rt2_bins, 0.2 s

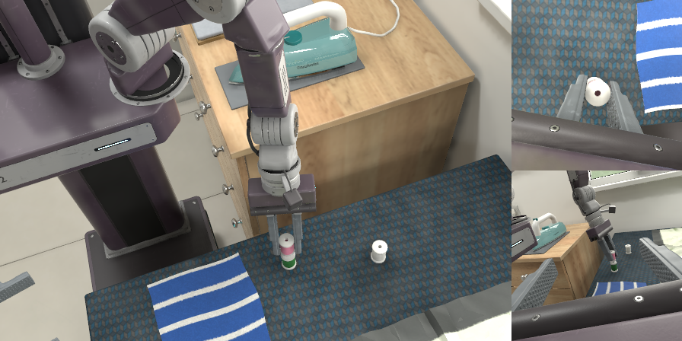R 438 -52 274, -28 96 -8, 96 28 4, 110. L 362 328 74, 29 -9 -95, -29 -96 0, 27. Camera 810 219 954, -58 10 -81, 31 95 -10

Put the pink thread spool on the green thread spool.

0 128 128 128 128 128 128 0 128 128 122 128 128 128 201
